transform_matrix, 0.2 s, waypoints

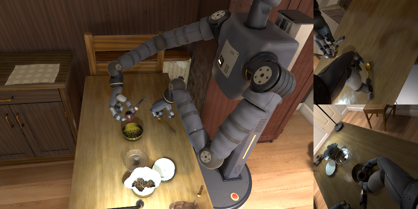R 531 -6 84, -64 53 -56, 77 42 -48, 35, tips 15 21 124, 24 70 125, 7 71 125, -10 43 56, -22 42 51. L 355 -21 33, -22 13 -97, -84 48 26, 34, tips 16 -13 109, 15 -80 111, 6 -44 74, -10 -40 66, -21 -39 60. Camera 550 749 822, -15 -73 -67, -99 15 5
right matrix: 0.024 0.768 -0.639 0.531 0.736 0.419 0.532 -0.006 0.677 -0.483 -0.555 0.084; gripper: 0.035; thumb: 0.015 0.021 0.124; index: 0.024 0.070 0.125; middle: 0.007 0.071 0.125; ring: -0.010 0.043 0.056; little: -0.022 0.042 0.051
left matrix: -0.500 -0.837 -0.223 0.355 -0.866 0.483 0.131 -0.021 -0.002 0.259 -0.966 0.033; gripper: 0.034; thumb: 0.016 -0.013 0.109; index: 0.015 -0.080 0.111; middle: 0.006 -0.044 0.074; ring: -0.010 -0.040 0.066; little: -0.021 -0.039 0.060

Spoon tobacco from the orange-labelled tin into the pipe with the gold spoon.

right matrix: 0.017 0.770 -0.637 0.531 0.739 0.419 0.527 -0.006 0.673 -0.480 -0.562 0.084; gripper: 0.020; thumb: 0.019 0.056 0.112; index: 0.021 0.051 0.119; middle: 0.006 0.053 0.119; ring: -0.010 0.044 0.055; little: -0.021 0.041 0.051
left matrix: -0.455 -0.865 -0.214 0.354 -0.891 0.444 0.098 -0.020 0.010 0.235 -0.972 0.033; gripper: 0.019; thumb: 0.018 -0.025 0.106; index: 0.017 -0.069 0.108; middle: 0.006 -0.044 0.075
